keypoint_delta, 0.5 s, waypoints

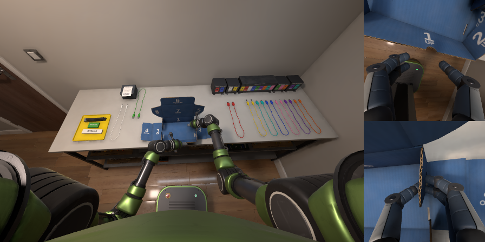R 90 871 505, -9 91 41, 100 7 7, 0, tips 0 -7 143, 12 8 145, -12 5 144. L -19 836 316, 19 95 26, 95 -25 19, 60, tips 0 39 146, 12 -38 147, -12 -38 147. Base. Head 0 58. Camera 1696, 0 85 53, 100 0 0

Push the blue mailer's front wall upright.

R504523481493485528493485529t500518491i500485494m500487495 L498503550504500500495502499t500500500i500500500m500500500 B500500500 E501500
